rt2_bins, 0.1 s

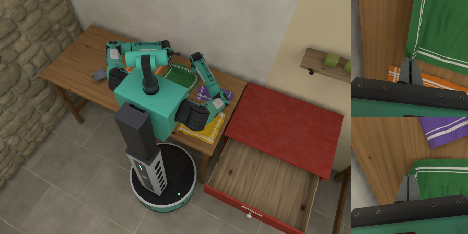R 646 39 869, 18 1 -98, -98 -6 -18, 2. L 640 282 869, 18 0 -98, -98 -6 -18, 2. Base. Camera -536 -533 2385, 43 29 -85, 51 -86 -4

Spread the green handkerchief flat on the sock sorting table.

0 121 128 131 129 121 128 255 122 128 131 129 121 128 243 128 128 128
